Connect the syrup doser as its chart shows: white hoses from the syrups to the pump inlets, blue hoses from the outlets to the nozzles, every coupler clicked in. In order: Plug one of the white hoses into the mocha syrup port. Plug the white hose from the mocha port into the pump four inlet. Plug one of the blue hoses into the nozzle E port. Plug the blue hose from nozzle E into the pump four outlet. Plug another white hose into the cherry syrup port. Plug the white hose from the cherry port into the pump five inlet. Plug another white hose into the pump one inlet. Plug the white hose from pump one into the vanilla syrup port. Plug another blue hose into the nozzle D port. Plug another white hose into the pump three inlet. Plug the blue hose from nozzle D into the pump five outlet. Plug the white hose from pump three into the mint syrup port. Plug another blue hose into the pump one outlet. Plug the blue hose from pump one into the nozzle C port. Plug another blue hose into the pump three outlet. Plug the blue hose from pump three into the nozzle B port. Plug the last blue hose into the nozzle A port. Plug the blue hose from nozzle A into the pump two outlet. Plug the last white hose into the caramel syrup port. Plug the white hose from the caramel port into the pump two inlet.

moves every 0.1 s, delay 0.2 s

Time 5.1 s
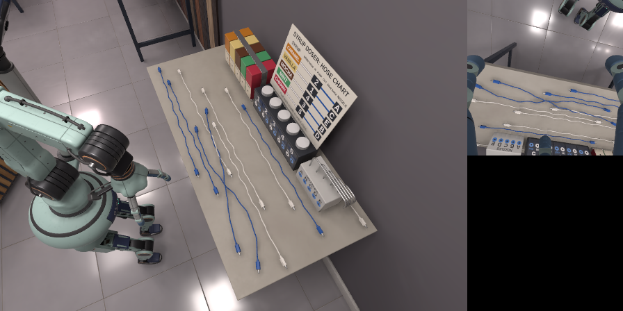C560 R432681320500600500486500599142t500418647i571541647m429541647e349616346

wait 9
Rt500501500i499500500m501500500
R499499502t500512500i490494500m510494500
R499498503
R499499502t500511499i491495499m509495499
Rt500507499i491495499m509495499
Rt500506500i490495500m510495500
Rt500505500i490494500m510494500
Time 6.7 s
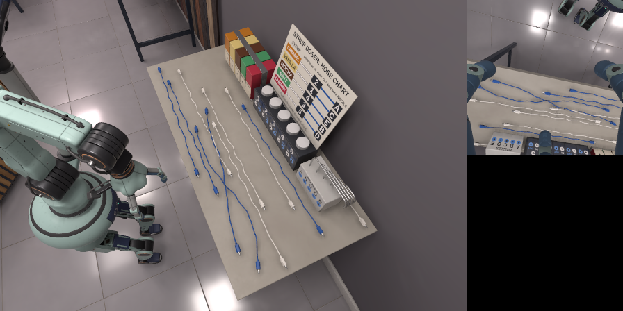C560 R432681321500600500486500599121t500431647i560534647m440534647e349616347

Rt500506500i489494500m511494500
R500498501t500507500i490494500m510494500
R500491501t500508500i490494500m510494500e499492500
R501482500500500499500t500508500i490494496m510494496e499482500
R502476500t500508500i490494493m510494493e499475499
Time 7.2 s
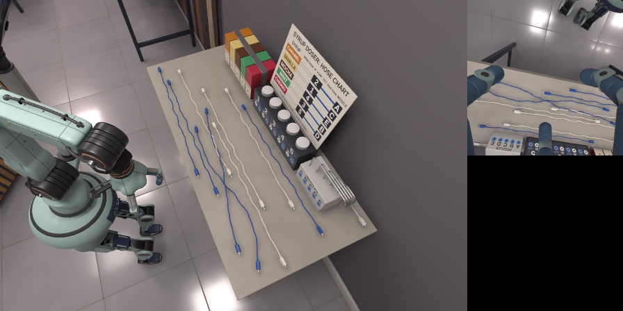C560 R432680321500600500486500599092t500441646i544526647m456526647e349616347

R503478500t500509500i489494488m511494488e500475499
R501483500t500510499i489494489m511494489e501477498
R498491500500500501500t500512493i490494493m510494493e500484499
R498498500t500512490i492495497m508495497
Rt500512488i496497499m504497499
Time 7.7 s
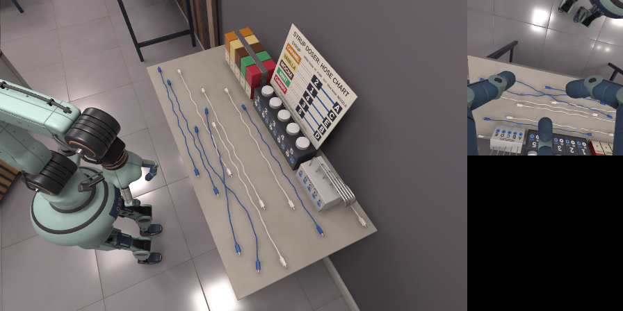C560 R432668321501600500486500599056t500455646i527516634m473516634e349605346

Rt500511492i497498500m503498500
R498498499t500508496
Rt500506499
Rt500496502i497498498m503498498
Rt500501500i490494494m510494494
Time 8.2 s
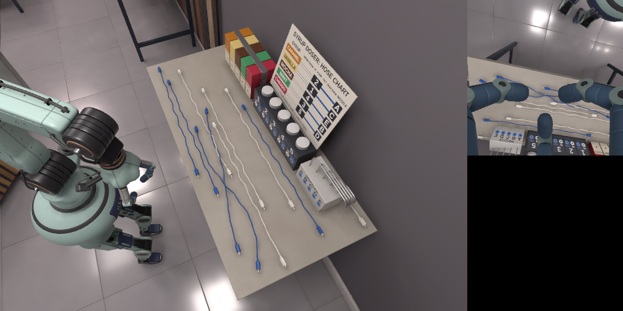C560 R431669321500600500486500599035t500472633i521512633m479512633e348603346

Rt500503499i500501500m500501500
Ri503502502m497502502 B504500505
B516500519
B531500537
B544500552
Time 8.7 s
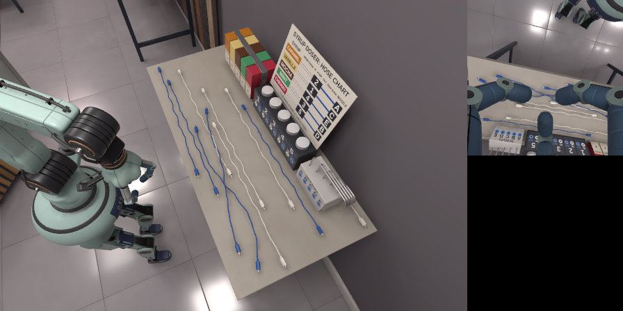C560 R432669322500600500485500599030t500475633i519511632m481511632e349603346

B552500561
B555500563
B551501560
B542501550
R498499501 B528500534
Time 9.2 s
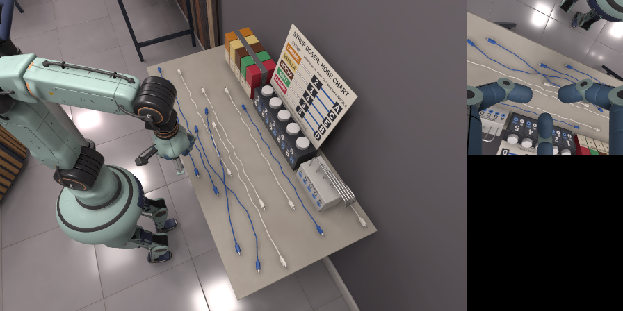C560 R461669344500600500465500594032t500476632i521512633m479512633e371603350

B513500516
hold
hold
hold
hold
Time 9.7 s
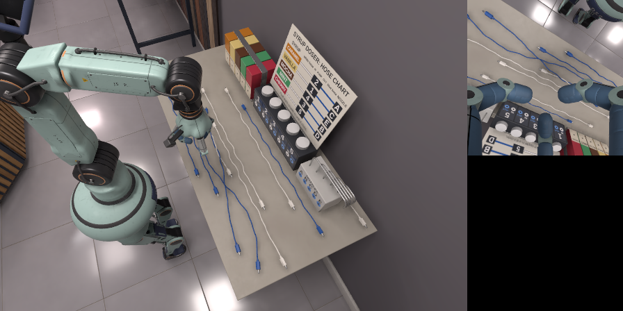C560 R470669355500600500457500590032t500476632i521512633m479512633e383603355

hold
hold
hold
hold
hold
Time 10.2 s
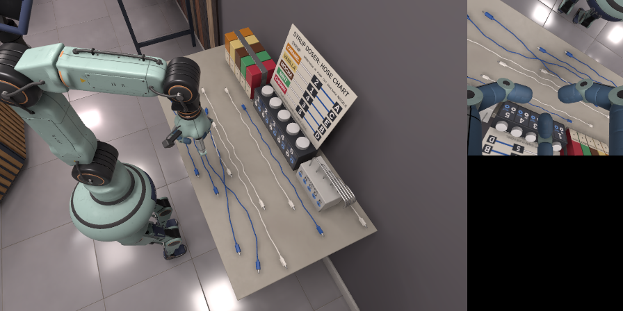C560 R470669355500600500457500590032t500476632i521512633m479512633e383603355

hold
R501501500
R503502500499501500500
R506505501498503499500
R510508503497504498500
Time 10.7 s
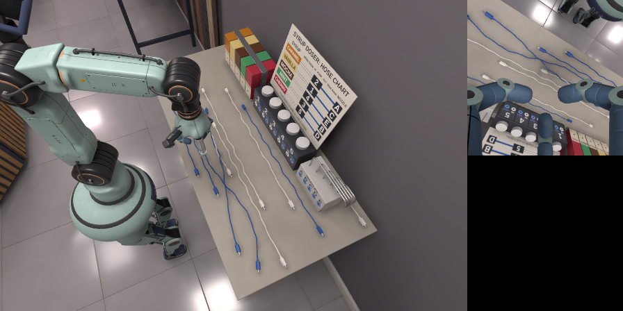C560 R470669355500600500458500591032t500476632i521512633m479512633e383603355

R514512504496505498500
R519515506495507497500
R523518508494508496500
R525520511494509494500
R528523515494509492500
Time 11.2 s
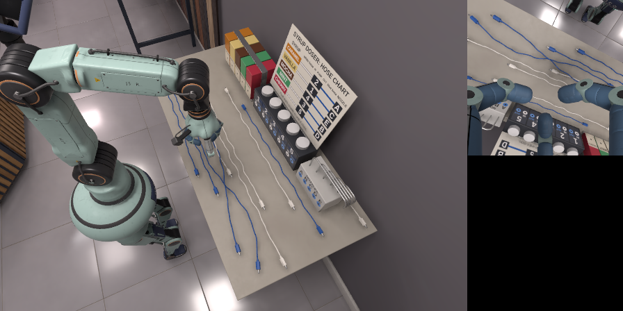C560 R478675357504600493467508594032t500476632i521512633m479512633e388603355

R530525521494509491500
R532528527495509489500
R533530533496509488500
R533532541498508486500
R532534550500506484500
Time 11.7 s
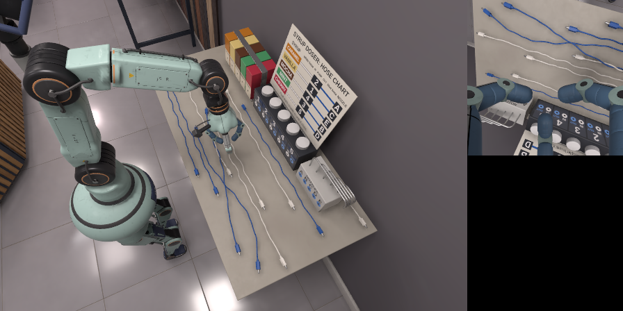C560 R494689368517597480486522597032t500476632i521512633m479512633e401605357

R530536559504504483500
R527536566507503482500
R524535574511501481500
R521533582516497481500
R517527586521493483500
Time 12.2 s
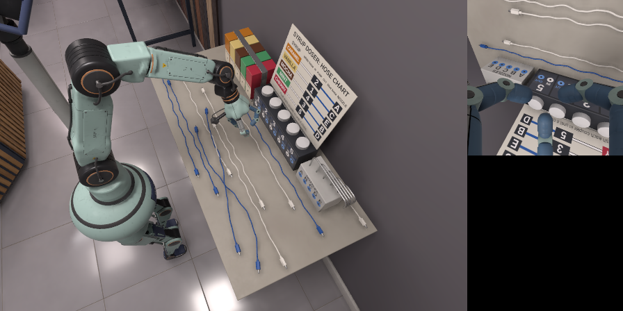C560 R510707399542589483502518598032t500476632i521512633m479512633e416611369

R513521592526489485500
R506514594530485489500
R495509591531481496500
R482506581530479504500
R472505567527481512500
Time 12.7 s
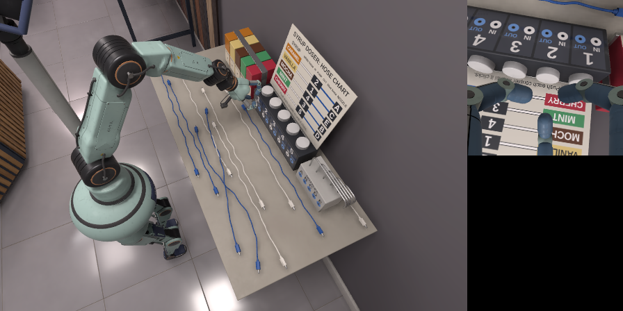C560 R515719448560575528485476596032t500476632i521512633m479512633e424619384

R467504550523486519500
R462508538518490525500
R466507528514495526500
R470507520510499527500
R474506514506503527500
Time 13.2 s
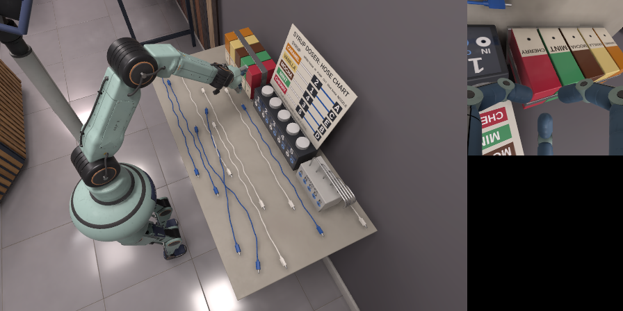C560 R497723479527568568481434573032t500476632i521512633m479512633e429625390

R477506510503505527500
R480505507501506525500
R482505504499506524500
R483505503497507523500
R485505501496507521500
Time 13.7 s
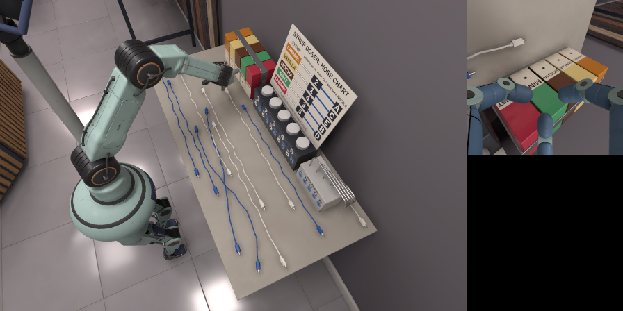C560 R483726485499570571521430569032t500476632i521512633m479512633e432629393

R486505500496506519500
R487505499495506517500
R489505498494506515500
R491504497494505513500
R493504498495505511500
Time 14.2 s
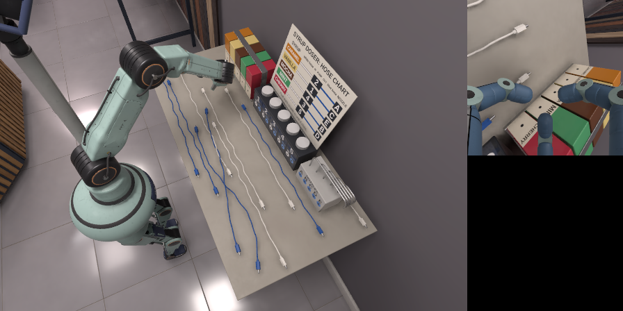C560 R475729484482573566551450570032t500476632i521512633m479512633e434631395

R494503498496504508500
R495503498497503506500
R496501498497502505500
R498501499498501503500
hold
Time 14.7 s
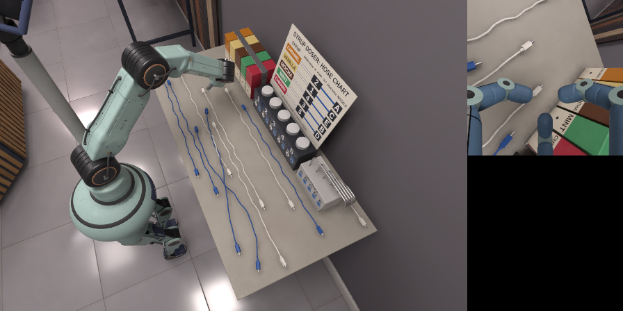C560 R471730483475575561564465569032t500476632i521512633m479512633e435633396

hold
hold
R505508502
R512517505
R518525507
R521530509
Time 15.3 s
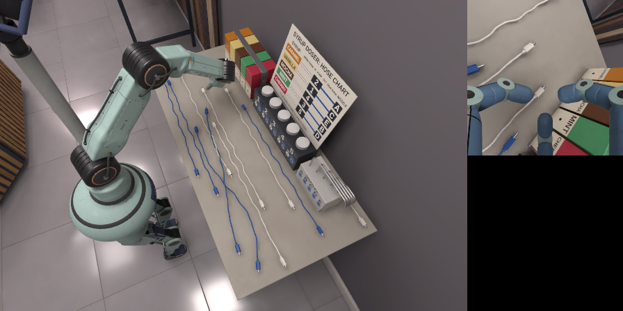C560 R471732483474576560565467569032t500476632i521512633m479512633e436634397

R523534510
R524536510
R523534509
R520528508
R515521506
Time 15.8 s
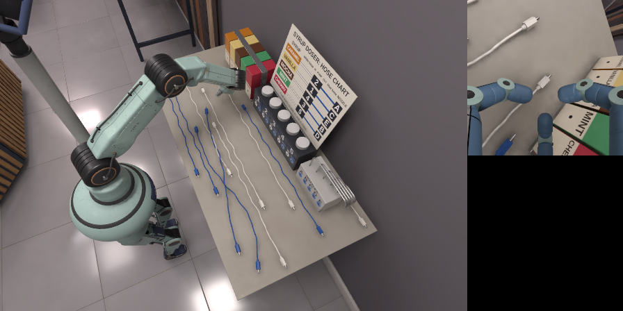C560 R482748488474576560564468569032t500476632i521512633m479512633e446651404

R510515504
R505508502
R502503501
hold
hold
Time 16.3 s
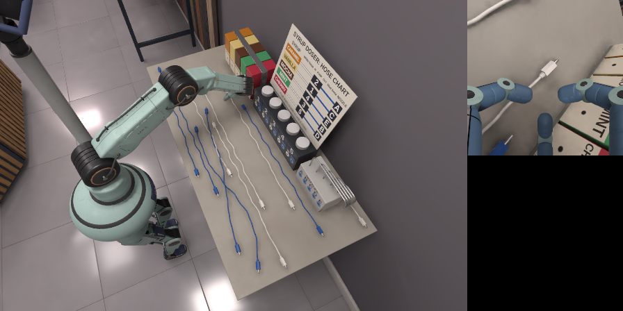C560 R489759491474576560564467569032t500476632i521512633m479512633e451663407

R496503508
R492508516500499500500
R489512522501498500500
R489514524
R490517522500499500500
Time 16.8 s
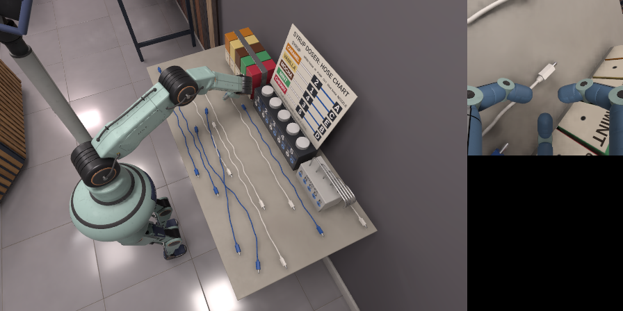C560 R488760494474576560564467569032t500476632i521512633m479512633e450665409

R492519516
R495518510
R499514503
R500509500
Rt500506500i495497500m505497500
